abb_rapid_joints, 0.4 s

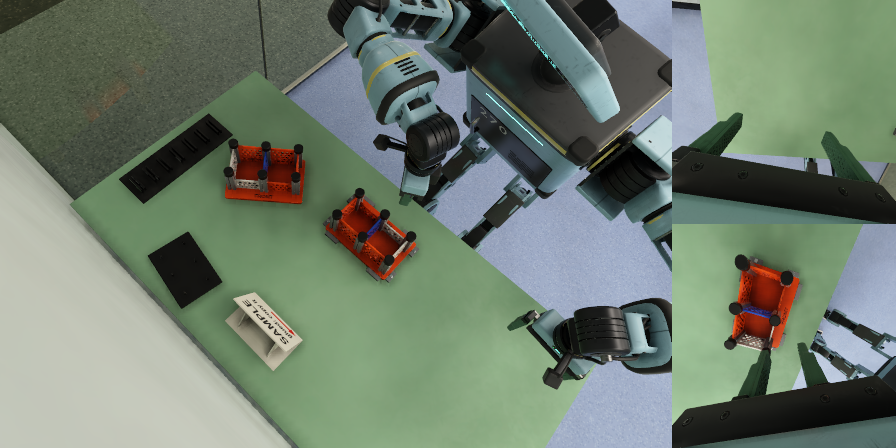R joints 143 18 -99 103 -66 84 -48, 434 -30 195, -1 0 -100, -78 -63 1, 38. L joints 128 73 -89 113 97 -98 41, 439 385 152, 0 0 -100, 0 -100 0, 110. Torso joints 397. Base. Camera 886 181 1028, -31 -27 -91, -78 62 8
T_ROB_R: MoveAbsJ [142.7,18.3,-99.2,102.5,-66.2,84.5,-47.8], vmax, fine, tool0;
T_ROB_R: g_MoveTo 38.1;
T_ROB_L: MoveAbsJ [127.5,72.9,-89.0,113.3,97.0,-98.4,41.0], vmax, fine, tool0;
T_ROB_L: g_MoveTo 110.0;
Set_torso [397.3];
Set_base [0.0,0.0,0.0];

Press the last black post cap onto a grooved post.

Stop;
